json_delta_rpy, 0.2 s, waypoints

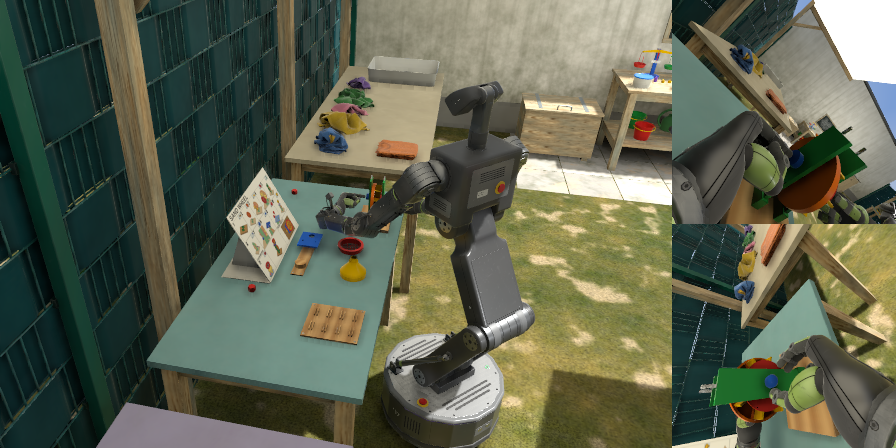R 441 -12 114, 71 71 -1, 61 -61 -50, 33, tips 15 23 125, 24 71 125, 7 71 125, -10 42 64, -21 39 58. L 534 86 111, -32 -95 4, -95 32 -6, 0, tips 21 -44 80, 17 -48 125, 6 -44 75, -10 -40 67, -22 -38 60. Base. Camera -1195 1392 1282, 71 -48 -52, -55 -84 2

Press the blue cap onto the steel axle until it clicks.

{"right": {"position": {"x": -2.2, "y": -2.6, "z": 0.1}, "rotation": {"roll": 0.0, "pitch": 0.0, "yaw": -0.2}, "thumb": {"thumb_x": 0.2, "thumb_y": -0.5, "thumb_z": 0.0}, "index": {"index_x": 0.0, "index_y": -0.1, "index_z": 0.0}, "middle": {"middle_x": -0.1, "middle_y": 0.7, "middle_z": 0.0}, "ring": {"ring_x": 0.0, "ring_y": -1.0, "ring_z": 1.0}, "little": {"little_x": -0.1, "little_y": 0.2, "little_z": 1.5}}, "left": {"position": {"x": 1.0, "y": 0.1, "z": -0.2}, "thumb": {"thumb_x": 0.1, "thumb_y": 0.2, "thumb_z": 0.3}, "index": {"index_x": -0.1, "index_y": 0.3, "index_z": 0.2}, "middle": {"middle_x": -0.3, "middle_y": 0.2, "middle_z": 0.7}, "ring": {"ring_x": -0.1, "ring_y": 0.0, "ring_z": 0.1}, "little": {"little_x": -0.3, "little_y": 0.0, "little_z": 0.7}}, "base": {"forward": 0.1, "left": 0.0, "turn_left": 0.0}}
